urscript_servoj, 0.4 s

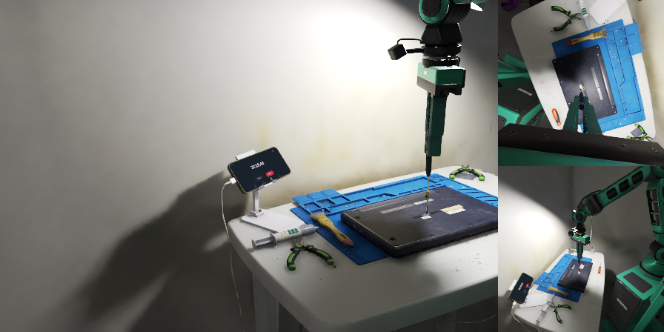R joints -45 19 18 109 8 51 127, 530 402 176, -1 3 -100, 95 32 0, 9. Camera -418 359 460, 86 41 -31, 41 -91 -8
servoj([-0.7936, 0.3334, 0.3161, 1.9041, 0.1404, 0.8853, 2.2214])
rq_move(237)

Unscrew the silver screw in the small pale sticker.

servoj([-0.7452, 0.3349, 0.4067, 1.9160, 0.2097, 0.8656, 2.8628])
rq_move(254)
